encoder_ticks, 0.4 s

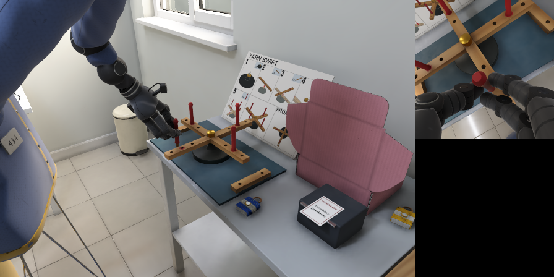R joints 132 6 -109 139 -66 -12 -32, 546 93 149, 54 12 -84, -20 -94 -27, 0, tips 0 -13 176, 15 14 179, -15 4 175. Torso joints 518. Base. Camera 462 -778 617, 19 84 -50, 97 -25 -4
3550,2111,810,3635,1297,1912,1689,0,0,-13,176,15,14,179,-15,4,175,518,0,0,2048

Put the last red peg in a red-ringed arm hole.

3547,2111,805,3631,1295,1907,1683,0,0,-8,174,15,2,174,-15,4,175,518,0,0,2048
